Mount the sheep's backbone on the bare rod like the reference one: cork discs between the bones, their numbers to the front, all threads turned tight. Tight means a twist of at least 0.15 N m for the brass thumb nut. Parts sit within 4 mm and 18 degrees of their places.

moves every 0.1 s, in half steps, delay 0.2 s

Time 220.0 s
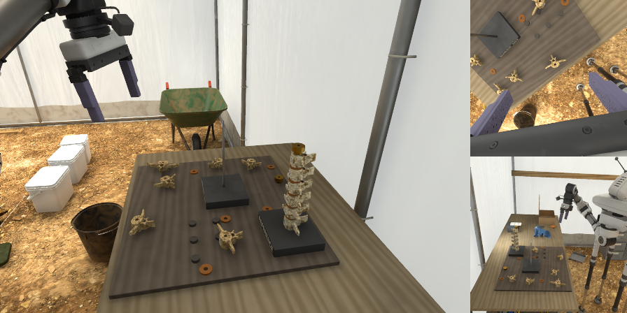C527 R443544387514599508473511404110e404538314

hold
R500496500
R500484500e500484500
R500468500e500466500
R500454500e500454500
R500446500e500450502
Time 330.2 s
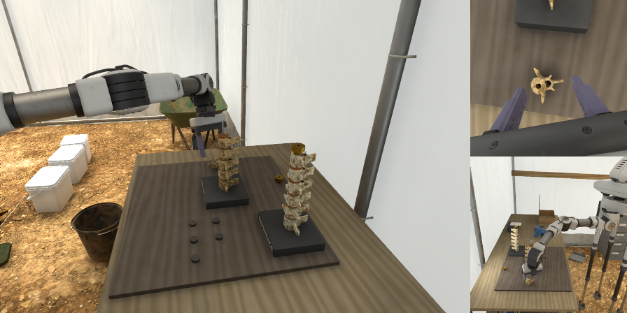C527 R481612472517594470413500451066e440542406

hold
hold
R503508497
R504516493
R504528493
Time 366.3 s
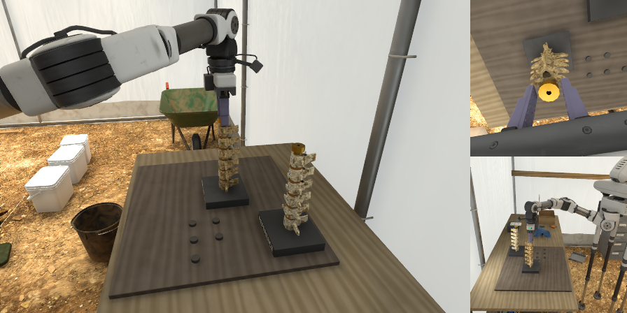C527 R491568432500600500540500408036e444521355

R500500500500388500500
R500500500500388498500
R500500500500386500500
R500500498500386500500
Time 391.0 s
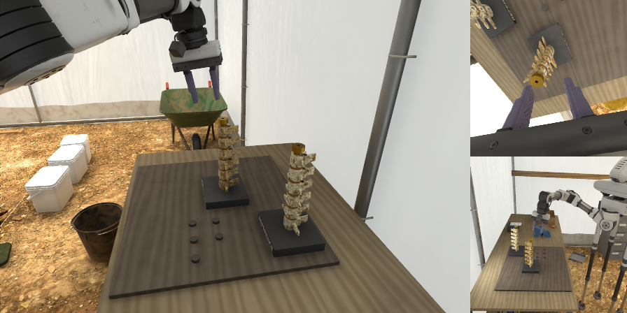C527 R481552428517598508401516505044e436509340

done
